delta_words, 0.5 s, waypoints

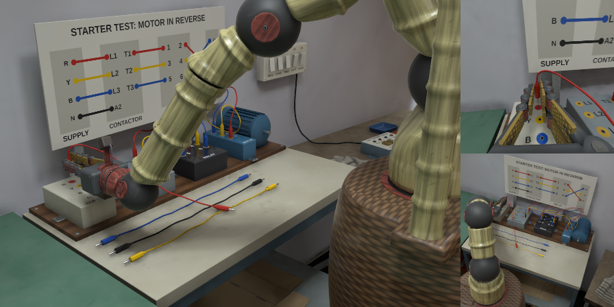R -380 441 1102, -70 7 72, 72 1 70, 11. Base. Camera 561, 0 35 93, 100 1 0

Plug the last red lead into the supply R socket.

R right 1 down 14 close 11 B500500500
